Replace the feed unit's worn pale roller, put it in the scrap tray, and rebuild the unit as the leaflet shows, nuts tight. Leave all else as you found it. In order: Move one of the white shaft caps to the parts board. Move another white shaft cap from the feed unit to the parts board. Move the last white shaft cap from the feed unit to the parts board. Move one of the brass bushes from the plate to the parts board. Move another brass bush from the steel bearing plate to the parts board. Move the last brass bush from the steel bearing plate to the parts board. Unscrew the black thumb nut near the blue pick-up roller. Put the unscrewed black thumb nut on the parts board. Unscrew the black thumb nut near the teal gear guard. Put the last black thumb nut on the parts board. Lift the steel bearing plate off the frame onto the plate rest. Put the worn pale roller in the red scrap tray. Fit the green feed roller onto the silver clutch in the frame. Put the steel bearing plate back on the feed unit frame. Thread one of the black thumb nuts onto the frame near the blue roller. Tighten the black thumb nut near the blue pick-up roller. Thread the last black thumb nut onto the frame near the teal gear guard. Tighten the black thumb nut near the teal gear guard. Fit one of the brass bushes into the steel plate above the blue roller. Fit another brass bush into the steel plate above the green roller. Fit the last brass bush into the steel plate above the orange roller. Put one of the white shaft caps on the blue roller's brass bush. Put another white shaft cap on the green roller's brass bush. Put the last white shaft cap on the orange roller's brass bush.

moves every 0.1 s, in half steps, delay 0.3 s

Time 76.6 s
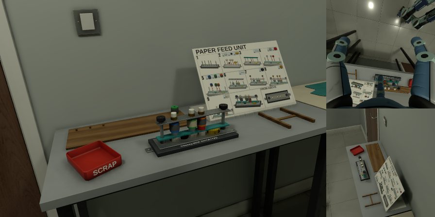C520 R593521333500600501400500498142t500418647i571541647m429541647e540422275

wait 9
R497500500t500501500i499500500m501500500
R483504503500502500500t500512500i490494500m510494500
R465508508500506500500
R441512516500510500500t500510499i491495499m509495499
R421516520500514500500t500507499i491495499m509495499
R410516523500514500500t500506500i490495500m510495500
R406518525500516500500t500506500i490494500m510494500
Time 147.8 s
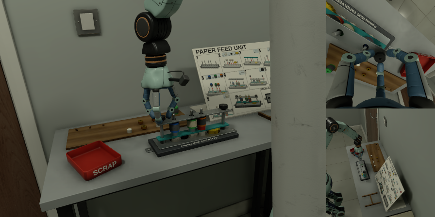C520 R493559413500600500404500473033t500475647i521512646m478512646e535433373

R499500501500614500500
R500500500500614500500
R500500500500614500500
R500500500500614500500
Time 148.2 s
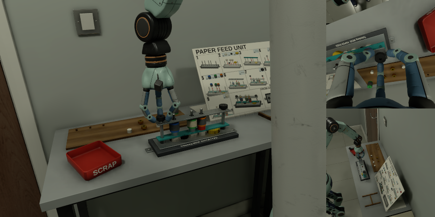C520 R493559413500600500416500555033t500475647i521512646m478512646e535433373

R500500500500614500500
R500500500501614501500
R500500500503614500500
R500500500500614500500
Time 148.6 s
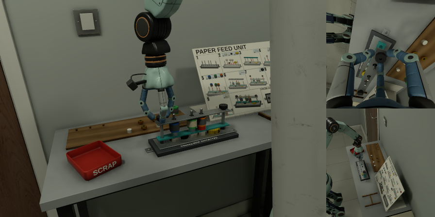C520 R493559413500600500487501599033t500475647i521512646m478512646e535433373

R500500500500612500500
R500500500500614500500
R500500500500614500500
R500500500501614499500
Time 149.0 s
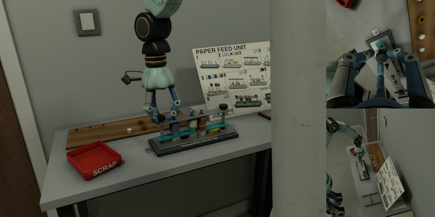C520 R493559413500600500567500575033t500475647i521512646m478512646e535433373

R500502500501614499500
R500502500501606501500
R500502500501566501500
R500500500500524500500
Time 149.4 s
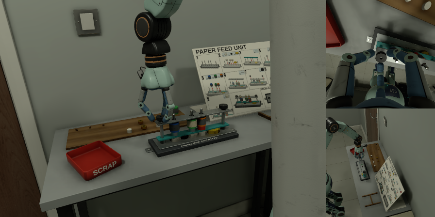C520 R493559413501600500600499499033t500475647i521512646m478512646e535433373

hold
hold
R501500499500496500500t500505500i496498500m504498500
R501500499500492500500
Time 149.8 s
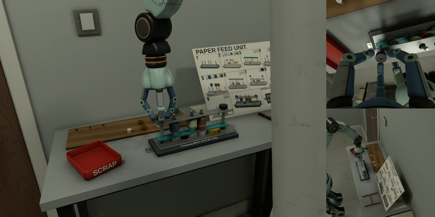C520 R493560413500600500591500458033t500475647i521512646m478512646e535433373

R500500500500490500500t500505500i496498500
R500500500500482500500t500501500i500499500m504498500
R500500500500446500500
R500500500500406500500m504498501
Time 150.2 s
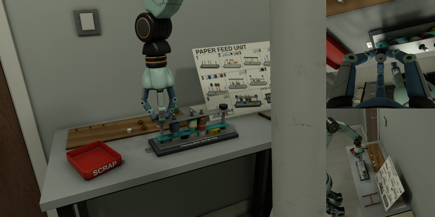C520 R493560413500600500592500462027t500479647i519511647m481511646e535433373

R500500500500388500500t500504498i496497498m503499498
R500500500500384500500t500509496i489494495m509495495
R500500500500384500500t500513494i483490491m515493491
R500498500499384499500t500513495i483489491m516493491
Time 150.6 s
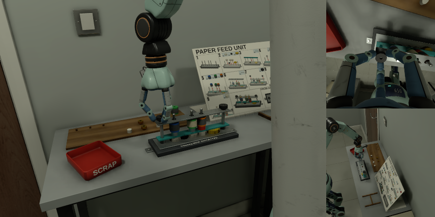C520 R493560413500600500599500511026t500479647i520511647m483509647e535433373

R500498500499386499500m517494491
R499498501500384500500t500511495i484488491
R499498501499384501500
R499498501499384501500
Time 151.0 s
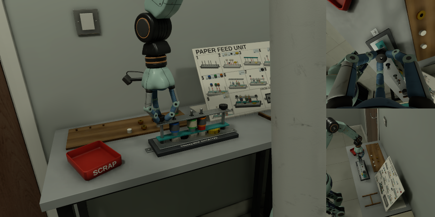C520 R493560413501600500556500583022t500482646i518511646m483508646e535433373

R499498501500386500500
R497498500500386500500m518495491
R497498500500386500500
R497498500500384500500m518497492
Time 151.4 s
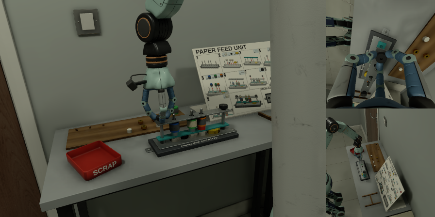C520 R493560413500600500472500596022t500482646i517511646m483507646e535433373

R497498497499384499500m519496492
R497498497499384499500
R497498497500384500500
R497498497500384500500m519497491
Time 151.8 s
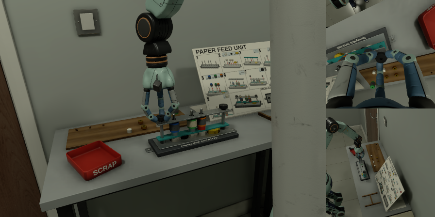C520 R493560414500600500409500541022t500482646i517511646m483508646e535433373

R498498496500384500500
R498498496499384499500
R500498497499384499500
R501498496499386499500
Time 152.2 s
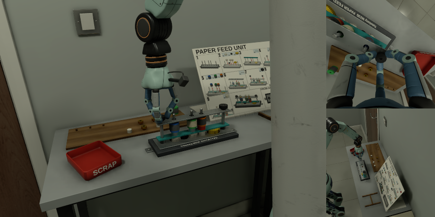C520 R493560414500600500410500456022t500481646i517510646m483508646e535433373

R501498496500386500500
R501498496499386501500
R501498496499384499500
R503498497499392499500m518498491
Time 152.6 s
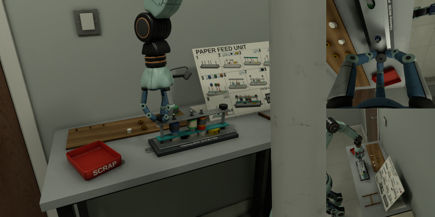C520 R493560414500600500475500403022t500481646i518510646m484508646e535433373

R503498497500432500500
R503498497500476500500
hold
hold
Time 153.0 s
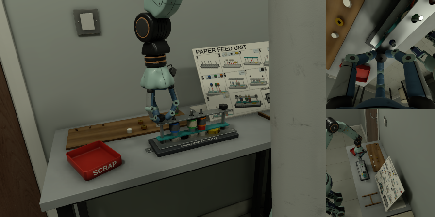C520 R493560413500600500552500415022t500482646i518510646m484508646e535433373

R500500500500500500500
hold
hold
Ri482490491m516496493
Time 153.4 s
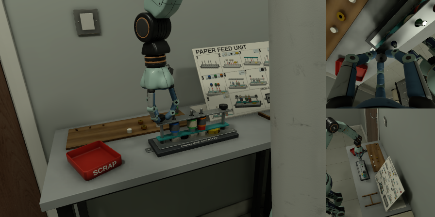C520 R492560413500600500557500418022t500482646i519510646m485509646e535433373

Rt500510496i485492493m513496494
R503498500500504500500t500504499i493496498m506499498
R504498498500508500500t500499500i501500500m499500500
R504498498500516500500t500497500i503501500m498501500
R503500500500526500500t500497499i503502499m497502499
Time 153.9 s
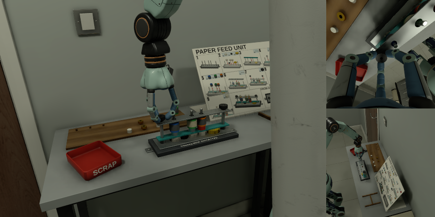C520 R492560413500600500556500417022t500482646i519510647m485509646e535433373

R501500499500558500500
R500500500500592500500i501501500
R500500500500608500500
R500500500500612500500
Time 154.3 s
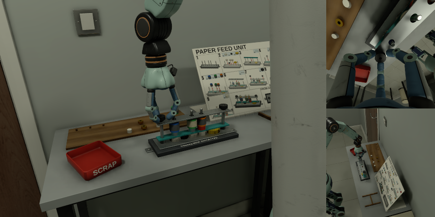C520 R493559413500600500541500409029t500478646i521511646m482511646e535433373

R500500500500614500500t500499500
R499500501501616501500
R500500500501614501500m499501501
R500500500500614500500m498501501
